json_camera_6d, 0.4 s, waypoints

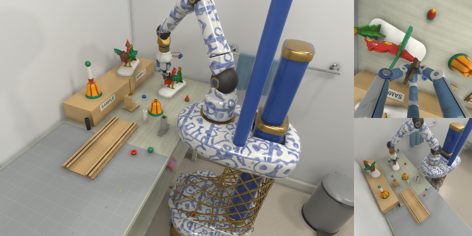R -69 -262 1351, 0 72 69, -53 58 -61, 2, tips 0 -13 147, 6 5 146, -6 5 146. Base. Camera 766, 6 -79 -61
{"arm": {"position": [-0.069, -0.262, 1.351], "rotation": [0.847, 0.366, -0.386, -0.532, 0.584, -0.614], "gripper": 0.002, "thumb": [0.000, -0.013, 0.147], "index": [0.006, 0.005, 0.146], "middle": [-0.006, 0.005, 0.146]}, "base": [0.000, 0.000, 0.000]}

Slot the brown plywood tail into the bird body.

{"arm": {"position": [-0.070, -0.255, 1.357], "rotation": [0.847, 0.366, -0.384, -0.531, 0.584, -0.614], "gripper": 0.000, "thumb": [0.000, -0.002, 0.142], "index": [-0.004, -0.002, 0.139], "middle": [0.005, -0.004, 0.139]}, "base": [0.000, 0.000, 0.000]}
